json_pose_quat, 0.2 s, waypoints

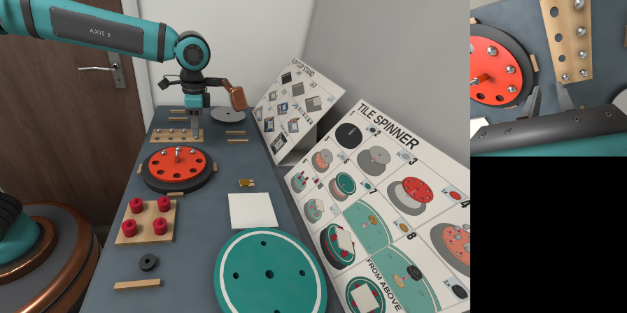R 719 -187 80, 0 -1 -100, 35 94 -1, 30. Base. Camera 526 -763 422, 41 69 -59, 88 -46 7
{"arm": {"position": [0.719, -0.187, 0.080], "rotation": [0.000, 0.178, 0.984, -0.004], "gripper": 0.030}, "base": [0.000, 0.000, 0.000]}

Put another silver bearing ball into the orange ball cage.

{"arm": {"position": [0.733, -0.155, 0.055], "rotation": [0.001, 0.178, 0.984, -0.002]}}
